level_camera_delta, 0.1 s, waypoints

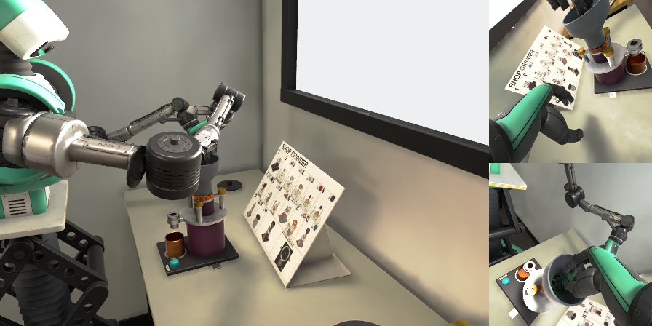R -130 363 995, -3 100 0, -68 -2 73, 9, tips 15 35 124, 24 58 125, 6 60 125, -10 43 56, -22 42 51. L -154 457 1213, 0 100 0, -79 0 62, 60, tips 15 -9 124, 24 -84 125, 7 -84 125, -10 -40 66, -21 -39 60. Base. Camera 651, -1 35 94, 100 2 0

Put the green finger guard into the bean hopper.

R500510500500500500491t501513496i498494498m499493497r500500500l500500500 L500500500500499499501t500500500i500499500m500500500r500500499l500500500 B500500500
